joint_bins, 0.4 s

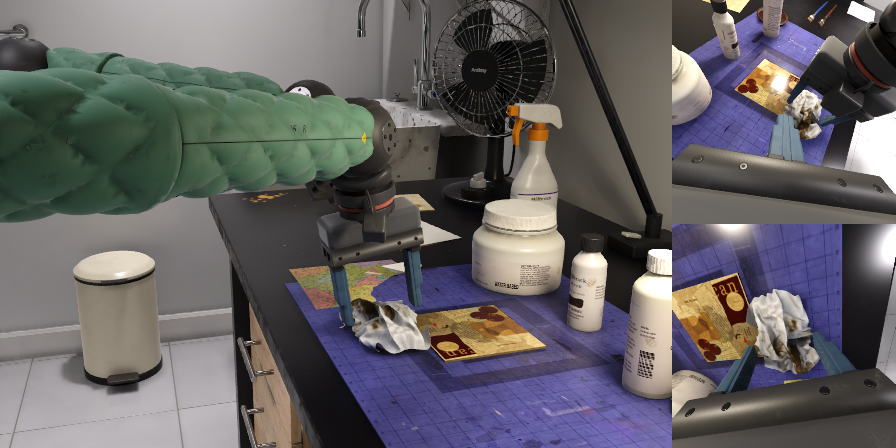R joints 86 21 -95 65 84 -74 -45, 1013 -67 800, 16 4 -99, -99 -2 -16, 76. L joints 82 27 -87 67 -64 45 -44, 1040 19 867, 27 -71 -64, -93 -36 0, 0. Torso joints 567. Camera 743 -850 1144, 25 93 -28, 96 -27 -1

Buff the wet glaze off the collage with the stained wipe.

128 128 128 128 128 128 129 83 128 128 128 128 128 128 128 0 128
